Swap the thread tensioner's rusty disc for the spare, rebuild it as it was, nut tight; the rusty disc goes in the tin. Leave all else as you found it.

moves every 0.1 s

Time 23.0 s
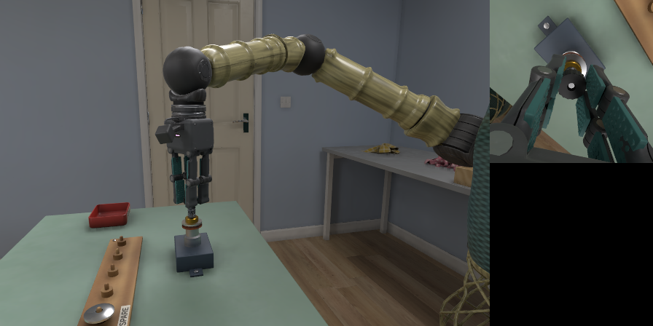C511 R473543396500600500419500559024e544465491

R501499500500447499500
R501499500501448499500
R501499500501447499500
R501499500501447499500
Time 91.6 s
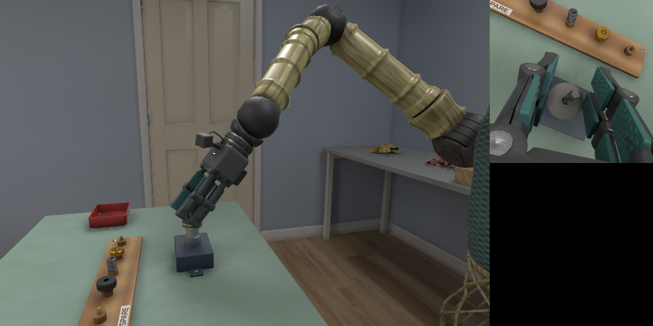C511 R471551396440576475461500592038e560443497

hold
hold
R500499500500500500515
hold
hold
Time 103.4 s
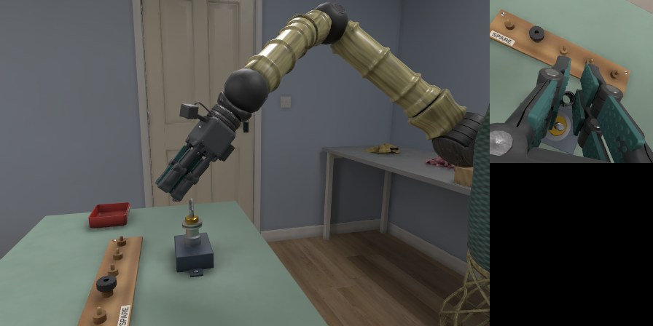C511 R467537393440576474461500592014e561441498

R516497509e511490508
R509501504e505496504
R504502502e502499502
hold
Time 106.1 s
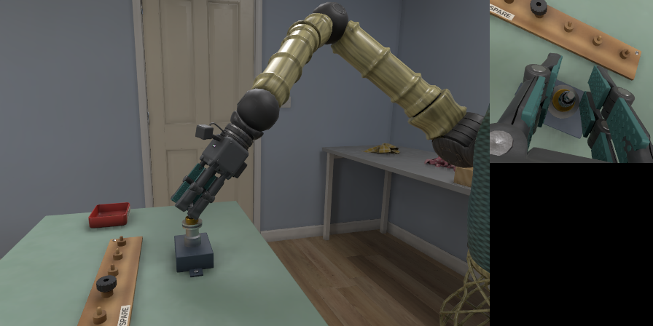C511 R471547396441576474461500592032e561442498

R496493495505494495500
R489492487507491493500
R482495480509488491500
R476500471509487490500
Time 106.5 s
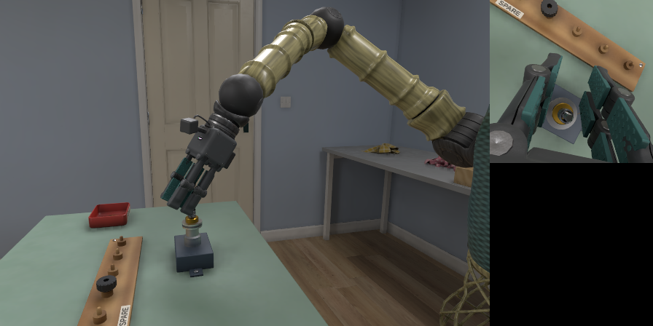C511 R468544392450583475451496587032e556447496

R472503465509487491500
R470507462509487491500
R470512462509487491509
R472519465509487491500
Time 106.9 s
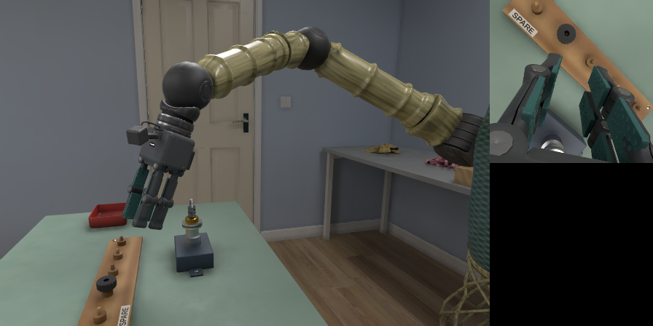C511 R454547375470593480432494573032e543465479

R474524468509487492500
R480529475509487492500
R486531483509487492500
R492528491509487492500
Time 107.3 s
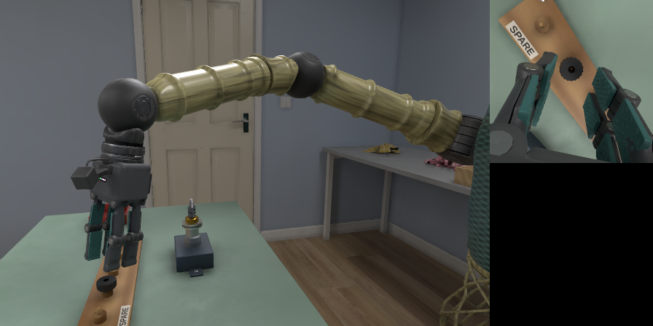C511 R445559364487599489418496557041e535485456

R496523495509487492500
R498516497508489493500
R499510499506492495500
R500504500504496498500
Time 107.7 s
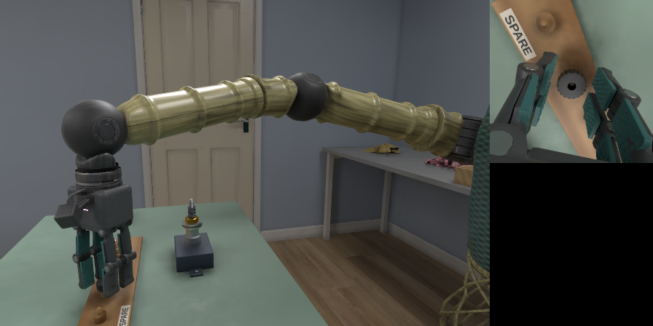C511 R444567362500600498409500542041e535497442

hold
R500499500
R500500500500500500500
hold
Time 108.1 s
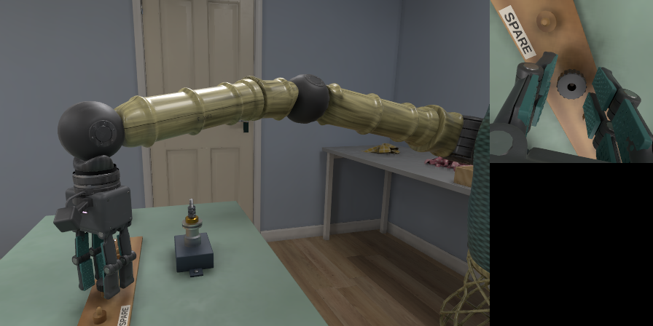C511 R444567362500600500409500541041e535498440

R500500500500500500494
hold
hold
hold
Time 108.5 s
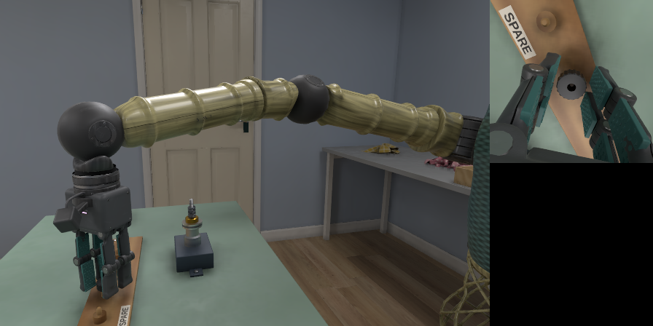C511 R444567362500600500409500541035e535498440

R500500500500500500483
hold
hold
hold
R500499500
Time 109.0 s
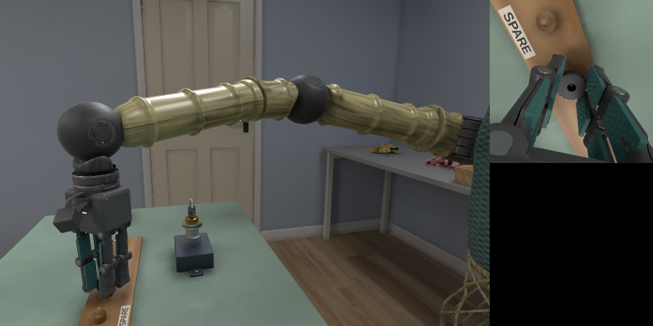C511 R444567362500600500409500541024e535498440

R500495500500497500500
R501488500500493500500
R503478503500490500500
R506471508500488500500
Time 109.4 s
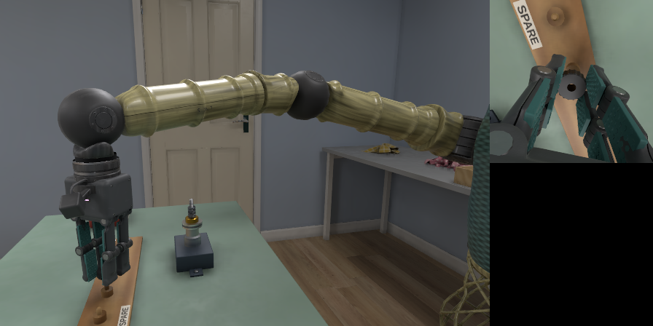C511 R444562363500600500406500533024e535495441

R512468517500487500500
R520469526500487499500
R525472534500487499500
R527476537500487499500
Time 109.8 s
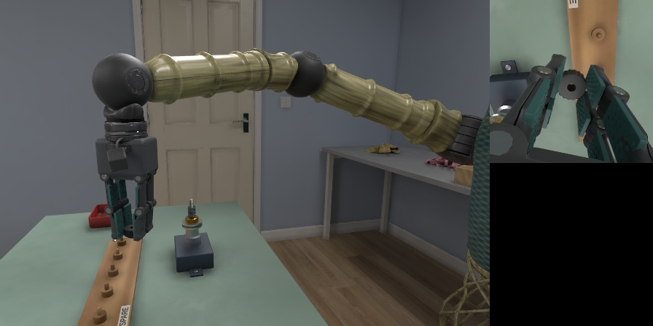C511 R453548375499600500401499511024e536482459

R528479539500487499500e508471555
R528481539500488499500
R528483537500487499500
R526486535500487498500
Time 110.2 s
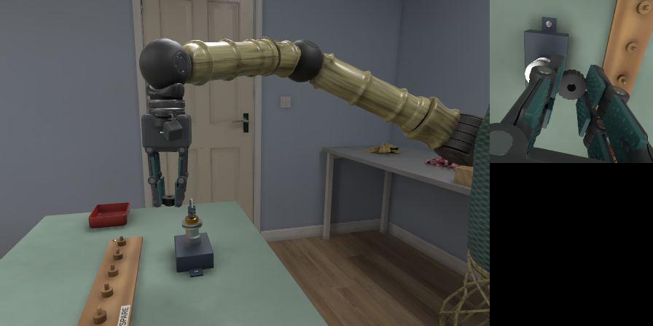C511 R465540391499600499400499491024e540471483

R521490529501487498500
R516493522501488499500
R511498513501489499500
R506501508500492499500
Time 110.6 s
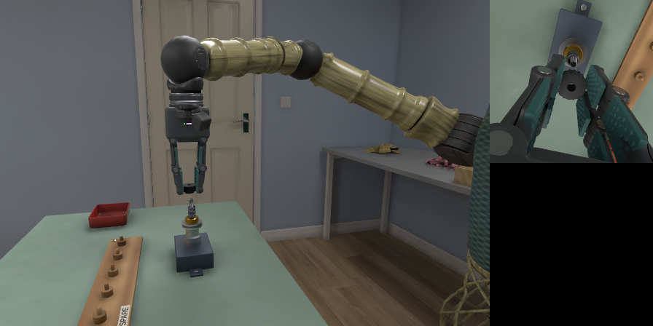C511 R472538400500600500403500474024e543468495

R502501503500495500500
hold
hold
hold
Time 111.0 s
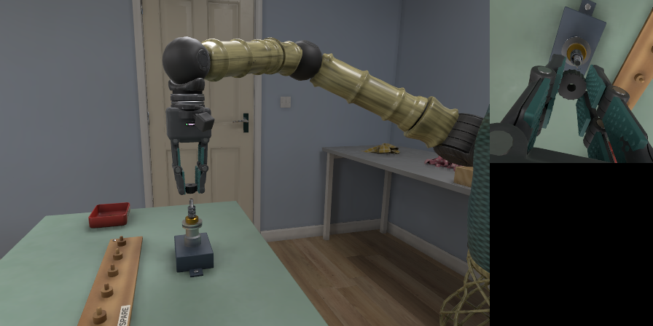C511 R472538400500600500404500472024e543468497

R503502491
R504504484
R503504486
hold
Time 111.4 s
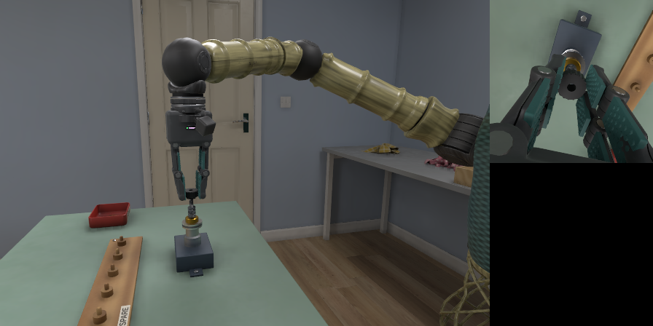C511 R473539395500600500404500472024e542469493

R501503500
R500506501
R500508500
R501509499
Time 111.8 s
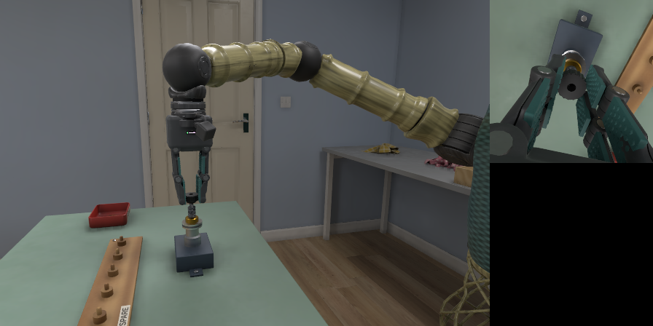C511 R473541396500600500404500472024e542470493

R501505500
hold
hold
R501501499500500500490
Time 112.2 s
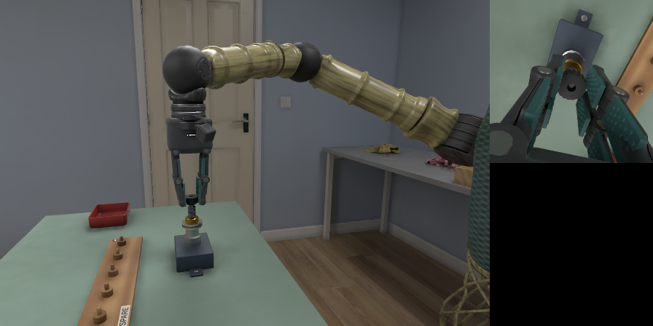C511 R473542396500600500404500472024e542470494

hold
R501501499500511500500
R501501499500531500500
R501501499500546500500
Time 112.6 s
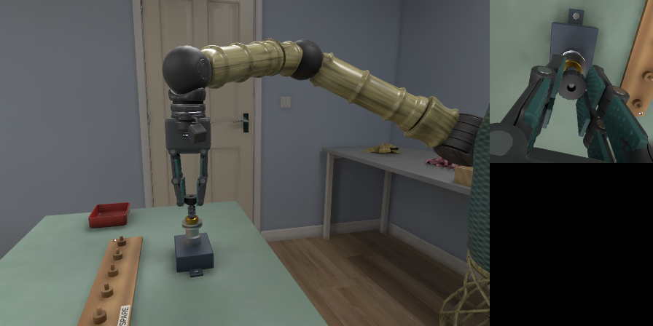C511 R473542396500600500400500502024e542468493

R501501499500551500500e507483491
R501501499500553501500
R501501499500554501500
R501501499500555501500
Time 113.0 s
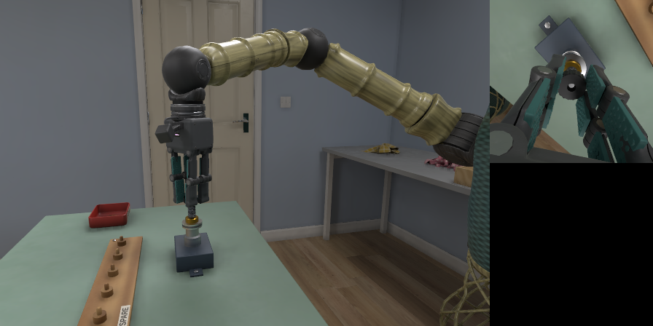C511 R473542396500600500432500573024e545461489

R501501500500555501500
R501501500500555501500e511481485
R501501500500555501500
R501501500500555501500
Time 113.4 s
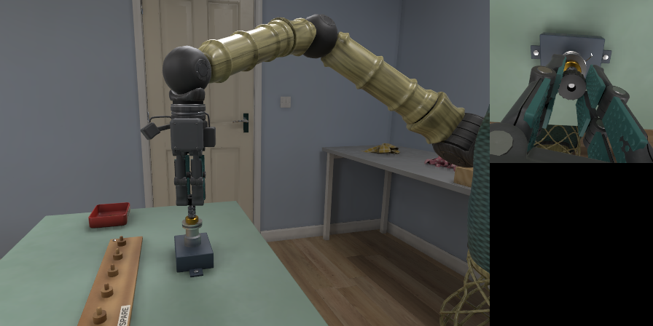C511 R473543396500600499509501600024e550454483

R501501500500555500500
R501501500500555500500e513480479
R502501500501555501500
R502501500501556501500
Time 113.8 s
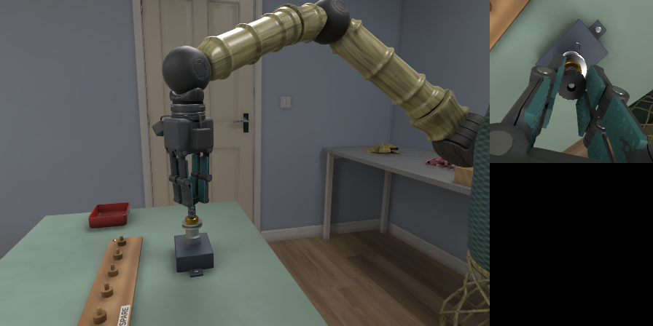C511 R473543396500600500580500561024e555446475

R502501500500555500500
R502501501500554500500
R502501501501552500500
R502501501501541500500
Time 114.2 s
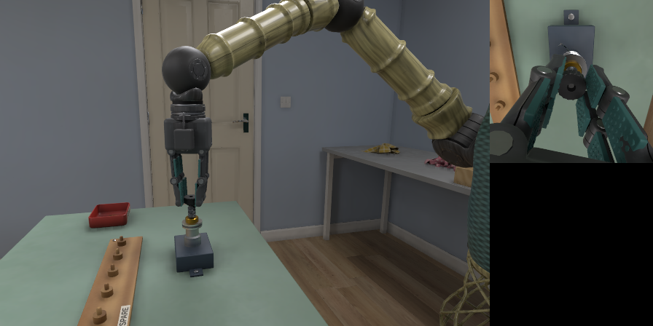C511 R473543396500600499599500487024e560440465

R502501501501521500500
hold
hold
R500500500500500500500
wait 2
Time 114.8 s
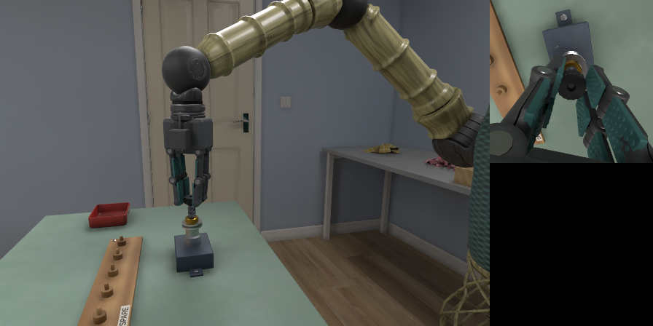C511 R473543396500600499597500476024e561439462

hold
R500500500500500500500
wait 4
R501501500501484500514e489510520
R502501500501468500500e479521538
R502501501500456500500
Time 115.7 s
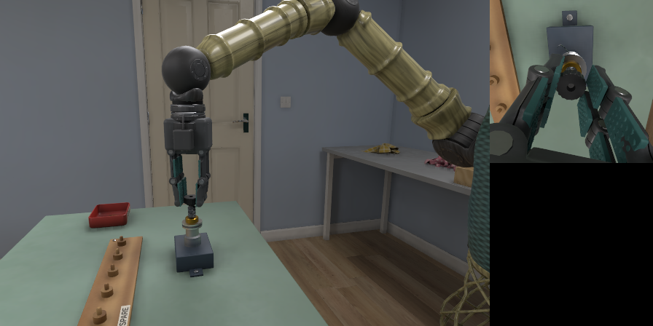C511 R473543396500600500600500499036e557443470

R501500501500449500500
R501500498500446499500
R500500499500445499500
R499501501500445499500
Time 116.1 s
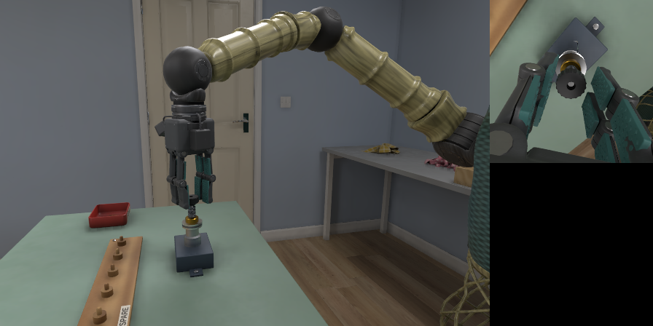C511 R473543396500600500571500571038e551451481

R500500500500444500500
R501499499500445500500
R501499499500445499500
R500500500500445499500
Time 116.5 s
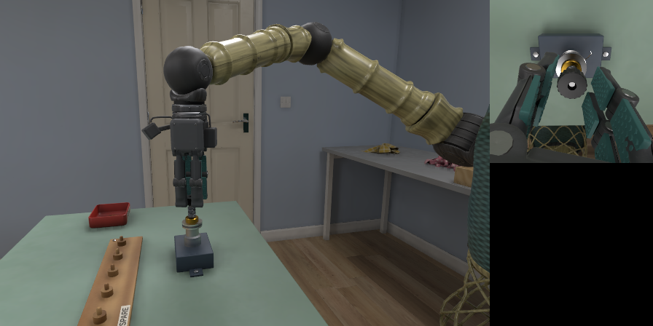C511 R473543396500600500495500600038e546459487

R500501500500445499500
R500500499500446500500
R500500500500447500500
R500500500500448499500
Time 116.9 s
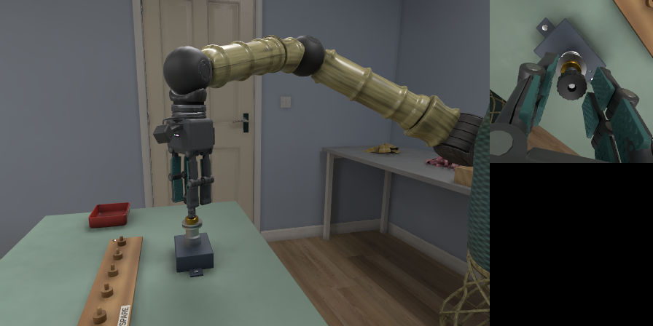C511 R473543396500600500423500564038e543467492

R501500500500448499500
R500499499500447500500
R501500499500447500500
R501500499501448499500
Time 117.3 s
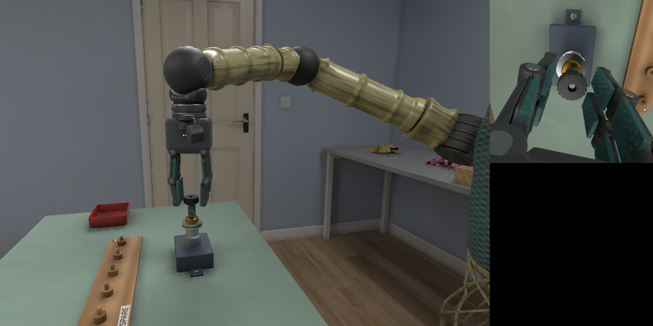C511 R473543396500600500401500490038e540473495

R500500500501448499500
R499499500500447500500
R500500500500447500500
R501500500500448500500
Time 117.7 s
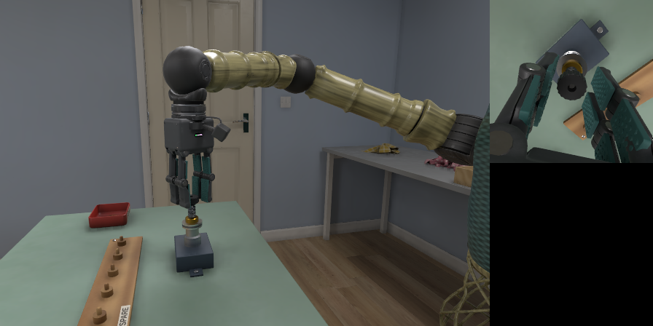C511 R473543396500600500438500422038e538479497

R501500499500448499500
R500500500501448499500
R500500500501447500500
R500500499500450500500
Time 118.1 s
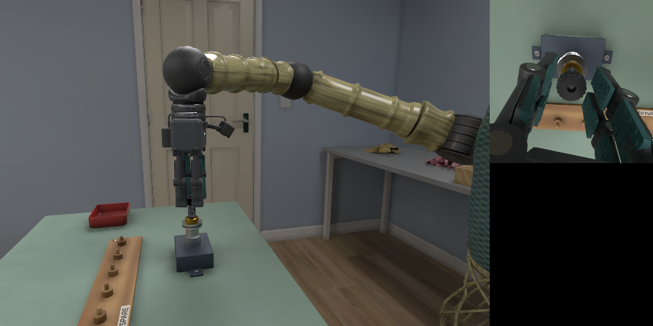C511 R473543396500600500511500401038e537484498

R501499499500456500500
R501499500500467500500
R500500500500483500500
hold
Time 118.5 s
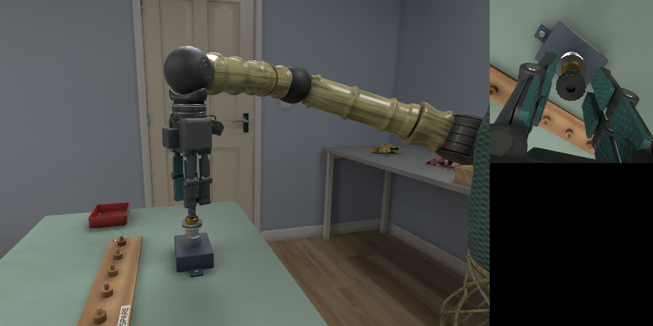C511 R473543396500600500557500418038e536486499

hold
R501500499
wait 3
R501499499
hold
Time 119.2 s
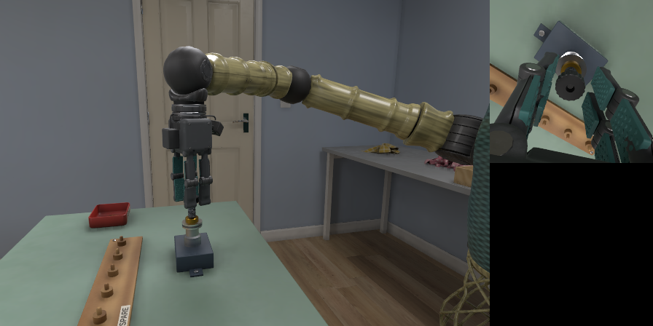C511 R473543396500600500557500418038e536486499

hold
hold
R500500500500516500477
R500500500500533500500
R501500499500544500500e505484495
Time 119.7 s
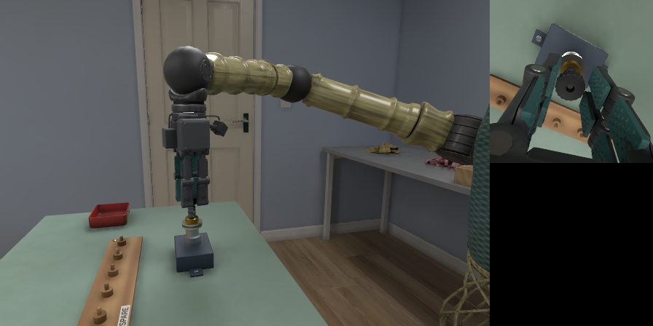C511 R473543396500600500535500406024e536485498

R501500499500549500500
R501500499500552500500
R501500499500552500500
R501500499500552501500
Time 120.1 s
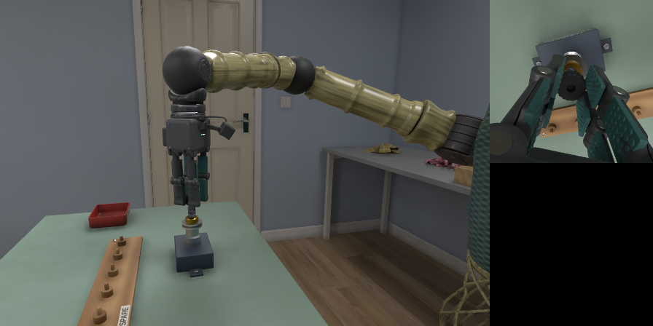C511 R473543396500600500461500408024e538478496

R501500499500553501500
R501500499500553501500
R502500500500552501500
R502500500500552501500
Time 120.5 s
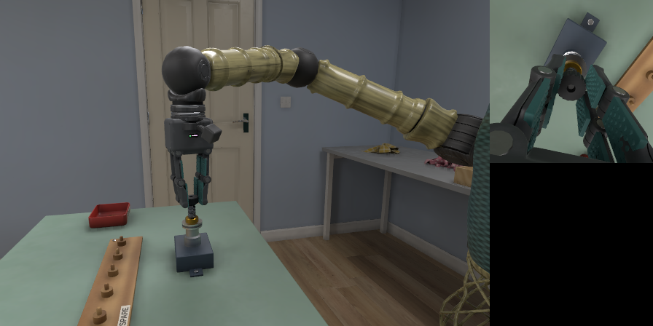C511 R473543396500600500407500464024e540473494

R502500500500552501500e507483495
R502500500500553501500
R502500500500553501500
R502500500500552501500
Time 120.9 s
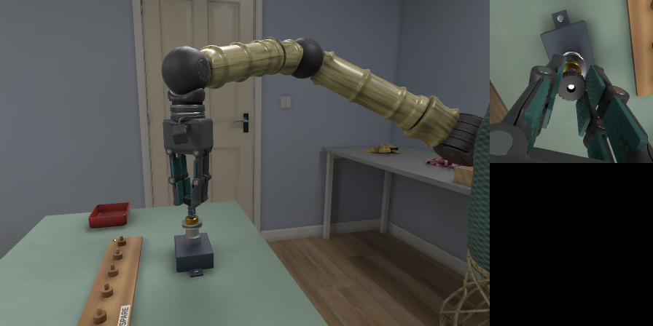C511 R473543396500600500405501533024e543467492

R502500500500552501500
R503500500501552501500
R503500499501554500500e510480487
R503500499500555500500
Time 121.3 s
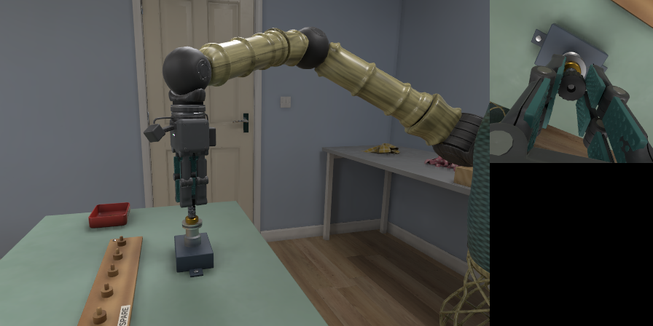C511 R473543396500600499466501594024e546460488

R503500499500555500500
R503500500500555500500
R503501500500555500500e512481481
R503501499500552500500
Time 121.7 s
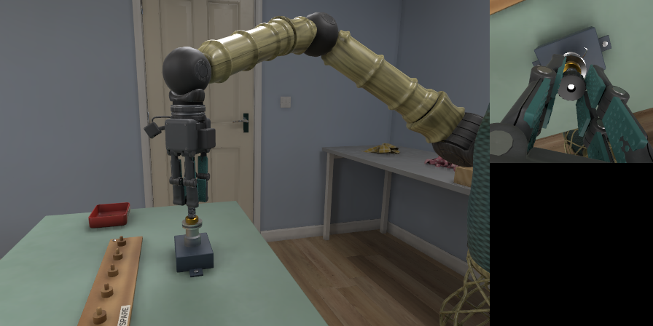C511 R473543396500600500547501588024e551452481

R503501499500546500500
R503500499500529500514
R503500499500497500500
R502500499500469500500
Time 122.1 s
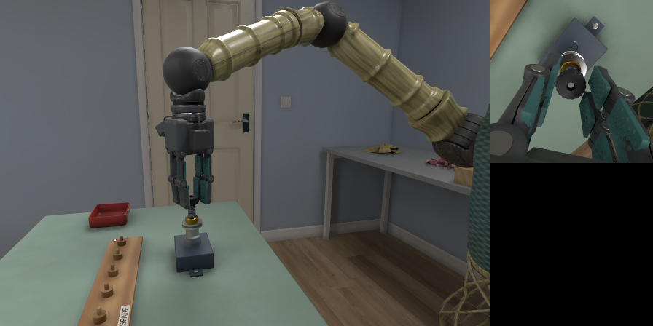C511 R473543395500600500576500565038e553448477

R500501501500454500500
R500501500500447499500
R500500500501445499500
R500500499500445500500
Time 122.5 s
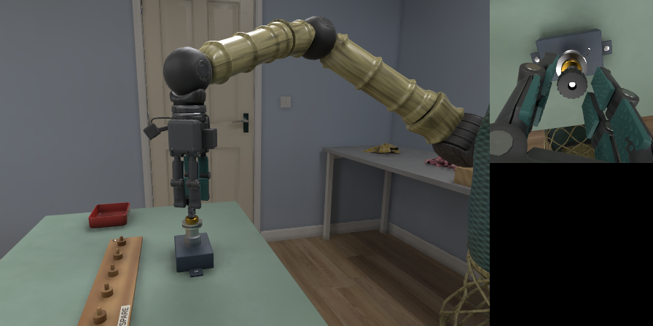C511 R473543396500600500521500598038e548456484

R500500500500445500500e491515513
R500500500500445500500
R500500499500445499500
R501500499500445499500
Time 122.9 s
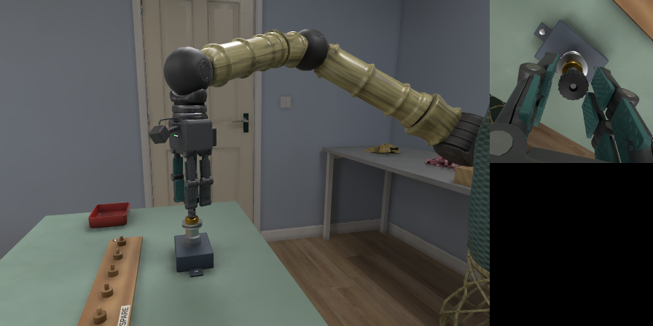C511 R473543396500600500434500575038e545463490

R500500500500446500500
R500499500500448500500
R500500500500448499500
R500500499500447499500
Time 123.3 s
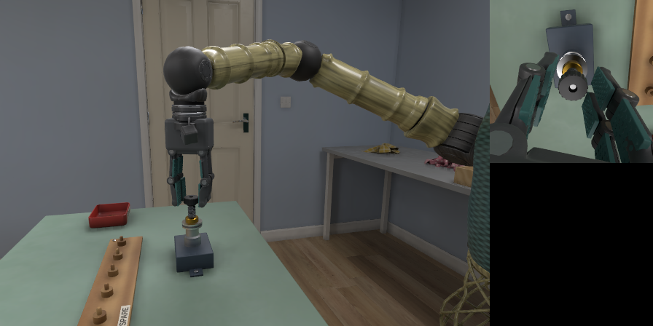C511 R473543396500600500400500504038e541470494

R500501500501447500500
R501499500501448500500
R501500499500448499500
R500500499500447499500
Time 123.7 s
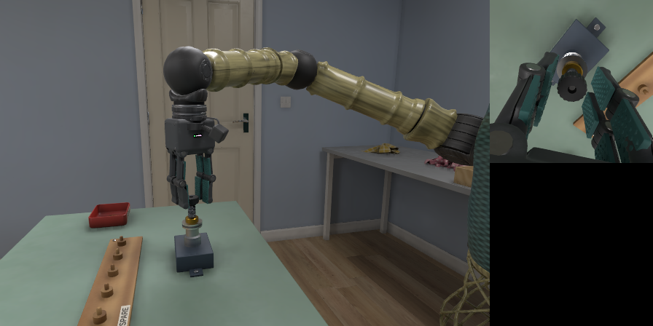C511 R473543396500600500427500431038e539476496

R500501500500448500500
R501499500500447500500
R501499499500448500500
R500500499501448500500
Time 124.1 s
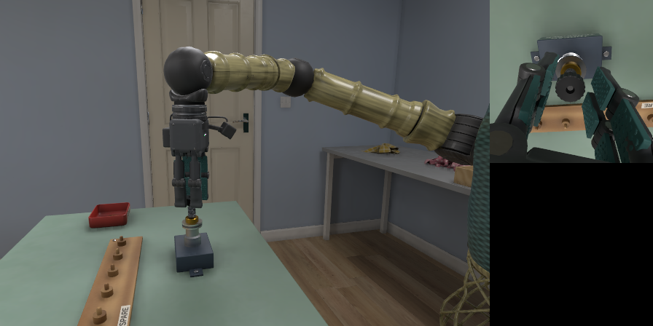C511 R473543396500600500488500401038e537481498

R500500500501452499500
R500500500500458499500
R500500500500472500500
hold
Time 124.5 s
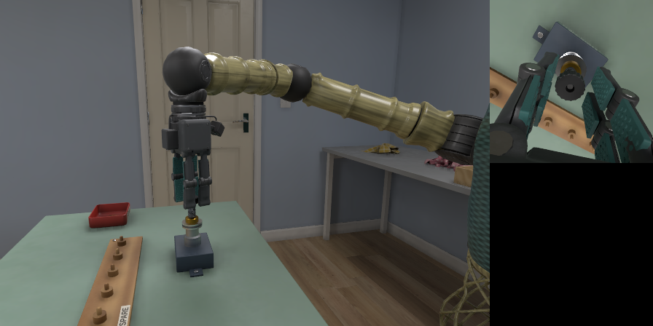C511 R473543396500600500555500417038e536485498

R501500499500498500500
hold
R500499500500501500477
R500499500500512500500
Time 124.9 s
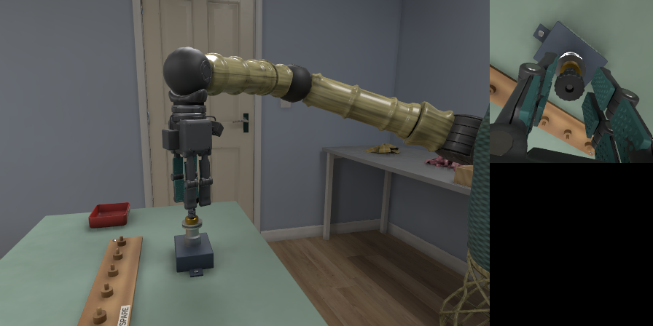C511 R473543396500600500557500418035e536485498

R501500499500527500500
R501500499500540500500e507478494
R501500499500548501500
R501500499500552501500e508479494
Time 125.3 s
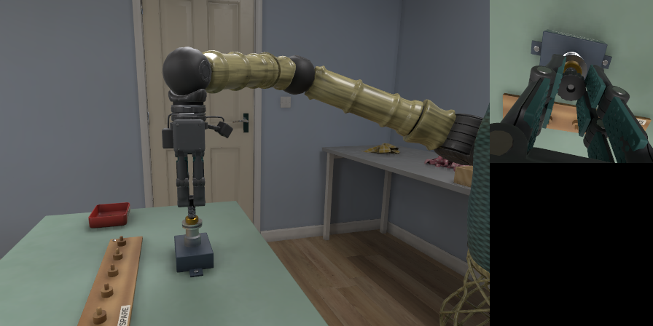C511 R473543396500600500515500401024e538478497

R501500499500553500500
R501500499500553500500
R501500500500553501500
R502500500500553501500
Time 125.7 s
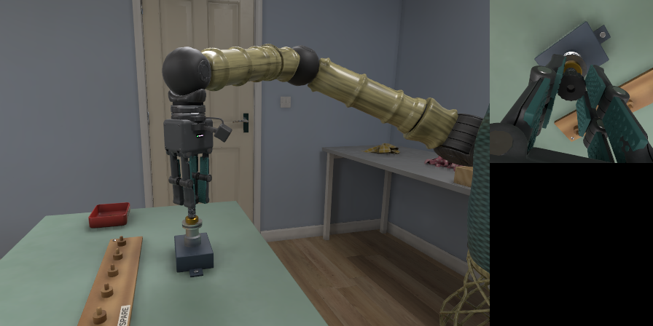C511 R473543396500600500432500426024e541472494

R502500500499553501500
R502500500499552501500
R502500500500552501500e508482492
R502500500500551500500
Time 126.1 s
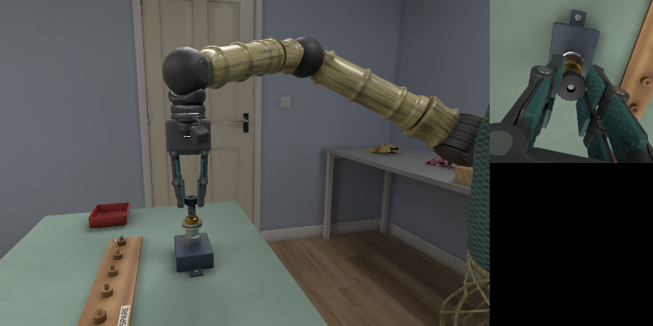C511 R473543396500600500400500497024e543466491

R502500500500549500500
R502500500500547501500
R503500500500550501500e505489493
R503500500501553500500
